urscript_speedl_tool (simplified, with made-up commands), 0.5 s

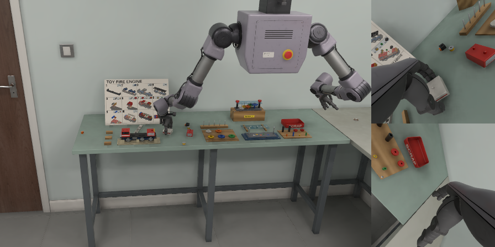R 897 742 2047, 63 76 -15, -14 30 94, 96, tips 15 -12 123, 26 105 124, 5 106 125, -16 106 122, -40 102 103. L -91 913 2048, 0 100 -1, -21 -1 -98, 64, tips 15 -7 124, 24 -86 126, 5 -87 126, -11 -40 66, -27 -38 60. Base. Camera 934, 1 39 92, 100 -2 0

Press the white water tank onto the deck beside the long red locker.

right: speedl(in_tool([0.000, 0.000, 0.000, 0.00, 0.00, 0.00]), a=5)
right: rq_move(0)
right: set_thumb([0.000, 0.000, 0.000])
right: set_index([0.000, 0.000, 0.000])
right: set_middle([0.000, 0.000, 0.000])
right: set_ring([0.000, 0.000, 0.000])
right: set_little([0.000, 0.000, 0.000])
left: speedl(in_tool([0.001, -0.002, -0.002, 0.00, 0.00, 0.00]), a=5)
left: rq_move(125)
left: set_thumb([0.001, -0.017, 0.000])
left: set_index([0.000, 0.017, 0.000])
left: set_middle([0.000, 0.019, 0.000])
left: set_ring([0.000, 0.000, 0.000])
left: set_little([0.000, 0.000, 0.000])
set_base([0.000, 0.000, 0.000])
